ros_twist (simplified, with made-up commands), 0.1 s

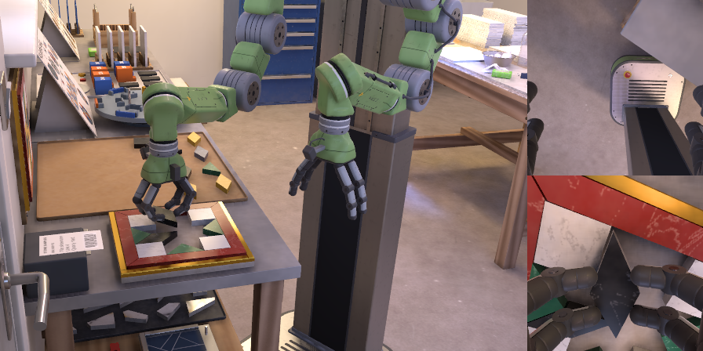R 502 -99 46, 0 0 -100, -99 15 0, 24, tips 19 -20 130, 18 20 131, -18 19 131, -18 -20 131. L 330 205 137, 0 0 -100, 0 -100 0, 126, tips 18 74 147, 18 -74 147, -18 -74 147, -18 74 147. Base. Camera 1304 841 682, -71 -59 -40, -65 76 5

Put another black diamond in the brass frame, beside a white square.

right_twist: {linear: {x: 0.000, y: 0.000, z: 0.000}, angular: {x: 0.00, y: 0.00, z: 0.00}}
right_gripper: {position: 0.009}
right_thumb: {thumb_x: 0.000, thumb_y: 0.000, thumb_z: 0.000}
right_index: {index_x: 0.000, index_y: 0.000, index_z: 0.000}
right_middle: {middle_x: 0.000, middle_y: 0.000, middle_z: 0.000}
right_ring: {ring_x: 0.000, ring_y: 0.000, ring_z: 0.000}
left_twist: {linear: {x: 0.000, y: 0.000, z: 0.000}, angular: {x: 0.00, y: 0.00, z: 0.00}}
left_gripper: {position: 0.126}
left_thumb: {thumb_x: 0.000, thumb_y: 0.000, thumb_z: 0.000}
left_index: {index_x: 0.000, index_y: 0.000, index_z: 0.000}
left_middle: {middle_x: 0.000, middle_y: 0.000, middle_z: 0.000}
left_ring: {ring_x: 0.000, ring_y: 0.000, ring_z: 0.000}
cmd_vel: {linear: {x: 0.000, y: 0.000}, angular: {z: 0.00}}
